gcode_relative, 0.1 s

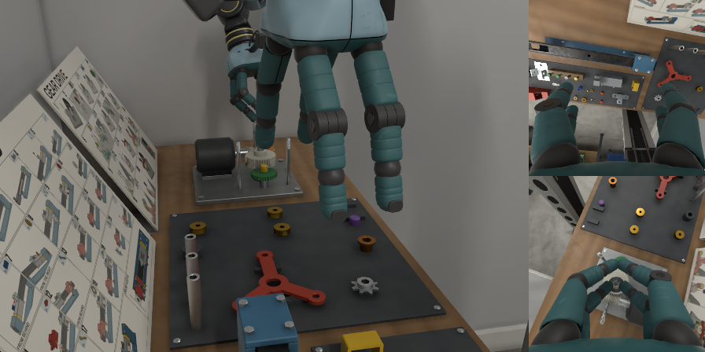R 337 -462 1010, -10 53 -84, 98 20 1, 0, tips 18 -5 130, 19 8 130, -19 11 131, -19 -13 132. L 489 162 1156, 0 0 -100, 0 -100 0, 112, tips 19 66 131, 19 -66 131, -19 -66 131, -19 66 131. Base. Camera 627 473 1286, -28 -88 -39, -95 31 -2

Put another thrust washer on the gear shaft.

G4 P0
